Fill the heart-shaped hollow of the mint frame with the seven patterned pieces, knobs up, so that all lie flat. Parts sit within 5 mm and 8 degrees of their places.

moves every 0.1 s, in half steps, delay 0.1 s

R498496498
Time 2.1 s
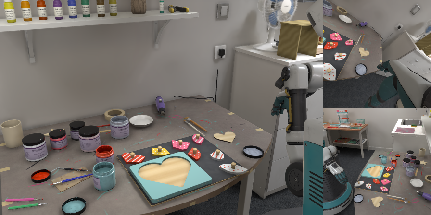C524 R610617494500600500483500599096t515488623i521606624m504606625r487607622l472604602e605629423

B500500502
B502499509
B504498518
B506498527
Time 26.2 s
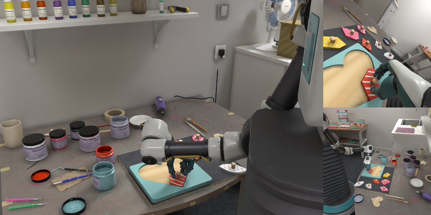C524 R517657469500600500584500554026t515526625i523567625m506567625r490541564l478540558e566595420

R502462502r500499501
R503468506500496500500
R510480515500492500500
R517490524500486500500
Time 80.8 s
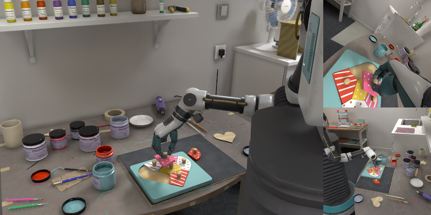C524 R505647485500600500404500471011t515534625i524561625m506560626r490540563l479539557e599589459

R490496471500460500500
R490496471500462500500
R490496471500462500500
R491498473500460500500
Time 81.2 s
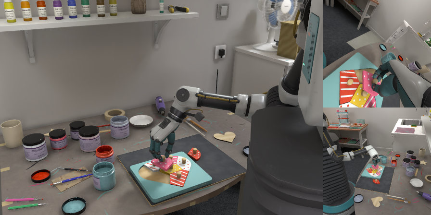C524 R503647480500600501416500445011t515534625i524561625m506560626r490540563l479539557e593589459

R491496473500460500500
R490498471498460498500
R490502471500462498500
R491508475500466500500
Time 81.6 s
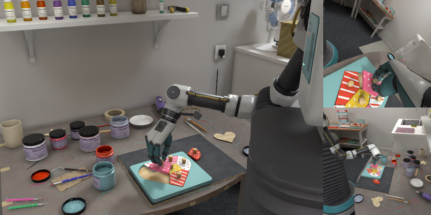C524 R501647474500600500435500424011t515534625i524561625m506560626r490540563l479539557e585589458

R494518483500474500500
R498524488500484500500
R501522494
R502516498
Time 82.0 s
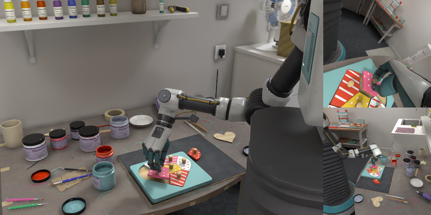C524 R500652471500600500449500414011t515534625i524561625m506560626r490540563l479539557e577590455

R500506500
hold
R500498498
hold
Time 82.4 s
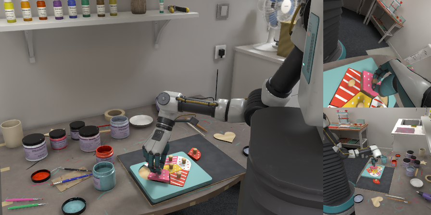C524 R500653471500600500448500414011t515534625i524561625m506560626r490540563l479539557e576590454

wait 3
R502496502500502500500
R502496504500506500500
R502498504
hold
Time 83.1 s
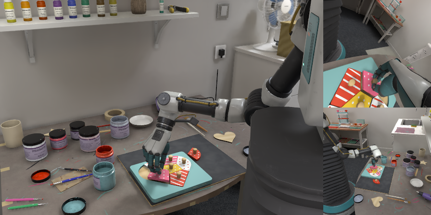C524 R500654472500600500447500415011t515534625i524561625m506560626r490540563l479539557e577590454

R502502500500502500500
R500504498
R500504498
R500500498
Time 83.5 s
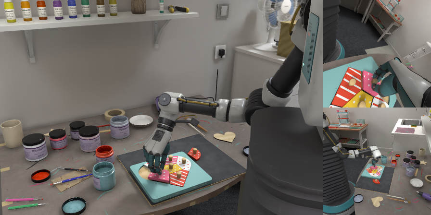C524 R500655472500600500445500416011t515534625i524561625m506560626r490540563l479539557e577590454

R502498502
hold
R502498502
R502500500
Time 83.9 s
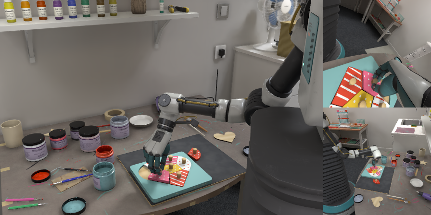C524 R500655472500600500445500416011t515534625i524561625m506560626r490540563l479539557e577590454

R502502498
R501506496
R501506496500498500500
R503504496
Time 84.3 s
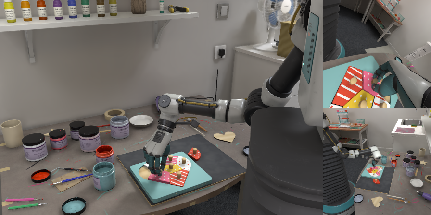C524 R500656472500600500445500416011t515534625i524561625m506560626r490540563l479539557e576590454

R504502498
R504500498
hold
hold
hold
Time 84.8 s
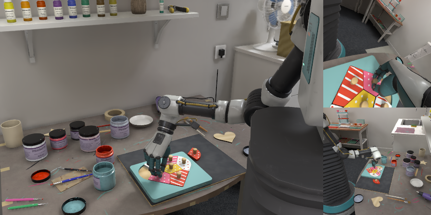C524 R501657472500600500446500416012t515534625i524561626m506560626r490540563l479539557e576590454

hold
Rt500502500i500499500
Rt501500500i500499500m500499500
Rt500498500i500502500m500502500
Rt500496500i500504500m500505500
Rt500492500i500508500m500508500r500500501l500500501
Rt500494500i500505500r500500502
Ri500502500l500500502
Ri500499500r500500502
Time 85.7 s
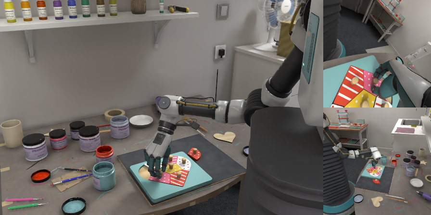C524 R501658472500600500446500416025t515527625i524568625m506567626r490540564l479539558e576590454

R500486498
R500468498
R507458505m500499500
R516466514
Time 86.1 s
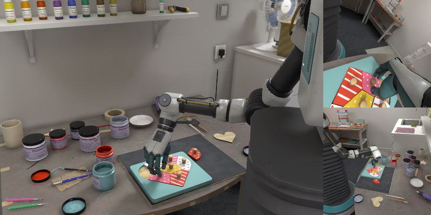C524 R501654472500600500446500416026t515526625i524567625m506568626r490540566l479539559e577590454

R530478530500504500500
R545488551500506500500
R554494564500506500500
R559498569500506500500
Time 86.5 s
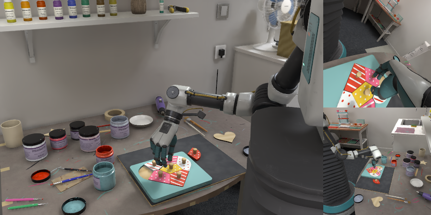C524 R508650480500600500444500417026t515526625i524567625m506567626r490540566l479539559e584588460

R559498567500506500500
R557496567500506500500
R559496567500506500500
R557496565500506500500
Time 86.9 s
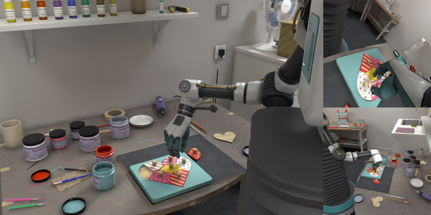C524 R520650495500600500440500420026t515526625i524567625m506567626r490540566l479539559e593581471

R559498565500506500500
R559500567502506500500
R552502558502506500500
R538504542
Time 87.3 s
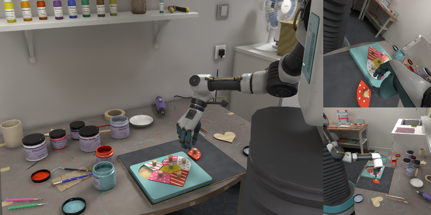C524 R532651509500600500437500422026t515526625i524567625m506567626r490540566l479539559e598574478

R521506524
R507508509
R502506500
R501504496
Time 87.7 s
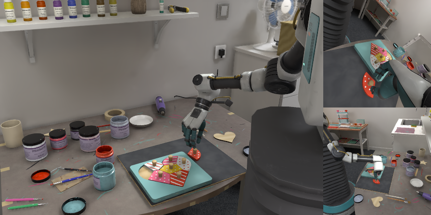C524 R536653514500600500436500423026t515526625i524567625m506567626r490540566l479539559e597572480

hold
hold
hold
R498508498
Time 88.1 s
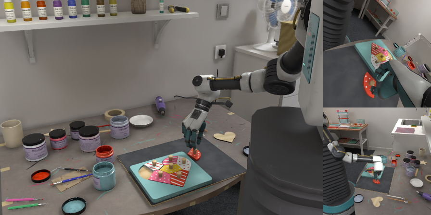C524 R536654513500600500436500423026t515526625i524567625m506567626r490540566l479539559e596573479

R498520496
R498524496
R500520498
R500510498
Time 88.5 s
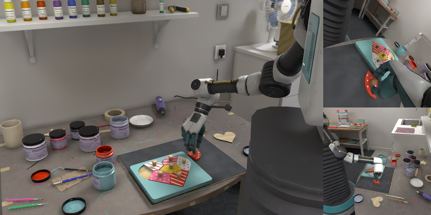C524 R535658513500600500436500423026t515526625i524567625m506567626r490540566l479539559e593574478

hold
R502498498
hold
hold
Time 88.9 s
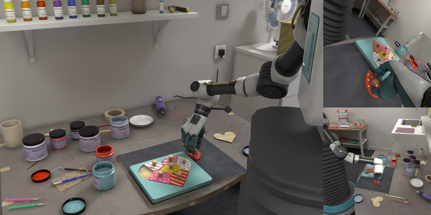C524 R535659513500600500436500423026t515526625i524567625m506567626r490540566l479539559e591575478

hold
Rt500507500i500495500m500494500
hold
Rt500506500i500494500m500494500
Rt500506500i500494500m500494500
Rt500506500i500494500m500494500
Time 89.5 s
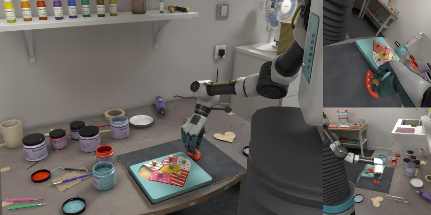C524 R535659513500600500436500423014t515532625i524562626m506561626r490540566l479539559e591575477

Rt500503499i500499499m500498499
Rt501504498i499499499r500500499l500500499
Rr500500498
R500488498l500500498
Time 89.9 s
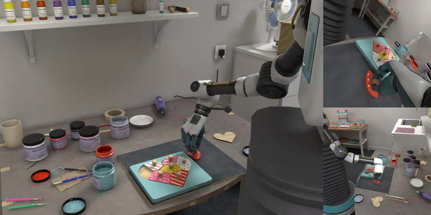C524 R535659513500600500436500423011t515533625i524560625m506559626r490540566l479539559e591575478

R500474498r500500498
R500456498
R499444496
R499444496500504500500
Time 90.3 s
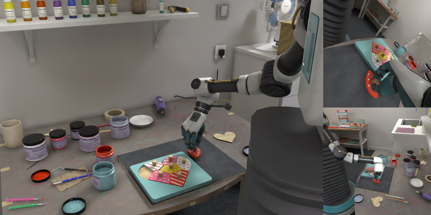C524 R535655513500600500436500423011t515534624i523561626m506559626r490540563l478539557e594574479

R495458495500510500500
R489476489498520500500
R482486484498532500500
R480492482500538500500
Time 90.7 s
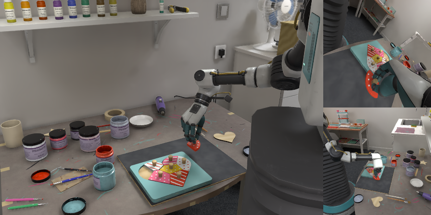C524 R534647513500600500431500428011t515534624i523561626m506559626r490540563l478539557e602570482

R477496481500540500500
R477496481500540502500
R477496481500542502500t499503499
R478496483500542500500
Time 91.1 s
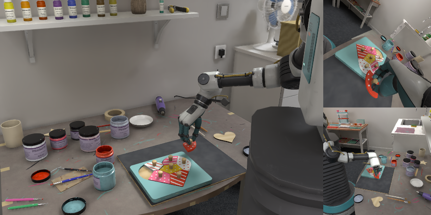C524 R530647509500600500414500450011t515534624i523561626m506559626r490540563l478539557e609569481

R477498481500540500500
R477498481500540500500
R477498481502540500500
R475496481500542500500
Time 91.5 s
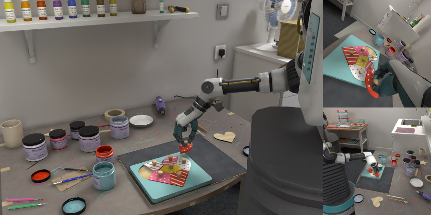C524 R525647506500600500403500476011t514534624i523560626m506560626r490540563l478539557e614572477

R475496481500542502500
R478498483500540500500
R478498483502540500500
R476496483502540500500
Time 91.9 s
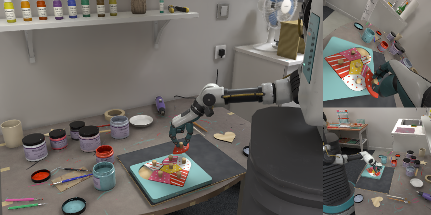C524 R520647502500600499400500506011t514534624i523560626m506560626r490540563l478539557e614579469

R477498481500542500500
R478498483500542500500
R476496483500540500500
R476496483502540500500
